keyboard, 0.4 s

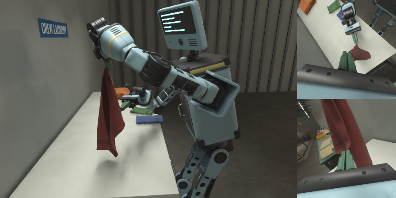R -153 375 1052, -40 20 -89, -89 14 43, 2. L -199 138 984, 3 85 52, 58 41 -70, 3. Base. Camera 1489, -1 29 96, 100 2 0

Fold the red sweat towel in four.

R> a10 r7 w41 i6 q2 j1 x2 L> a4 f6 i6 q8 l4 x2
